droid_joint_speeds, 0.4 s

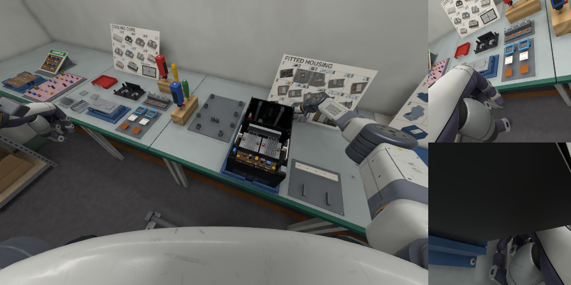R joints 67 37 -82 32 117 -42 -75, 728 -414 6, 18 -17 -97, 69 72 0, 0, tips 17 35 106, 19 55 108, 6 44 68, -10 41 60, -21 40 54. L joints 123 106 -104 132 76 -78 32, 390 430 278, 0 0 -100, -100 -9 0, 8, tips 15 -30 124, 16 -64 125, 6 -43 74, -10 -40 66, -22 -39 59. Torso joints 675. Base. Head 0 54. Camera 123 0 610, 58 0 -81, 0 -100 0

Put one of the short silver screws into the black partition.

[0.15, 0.14, -0.19, 0.26, -0.01, 0.01, 0.21, 0.99, 0.000, 0.000, 0.000, 0.000, 0.000, 0.000, 0.000, 0.000, 0.000, 0.000, 0.000, 0.000, 0.000, 0.000, 0.000, 0.00, 0.01, 0.00, 0.01, -0.01, 0.01, 0.00, 0.91, 0.000, 0.000, 0.000, 0.000, 0.000, 0.000, 0.000, 0.000, 0.000, 0.000, 0.000, 0.000, 0.000, 0.000, 0.000, 0.003, 0.000, 0.000, 0.000, 0.00, 0.00]
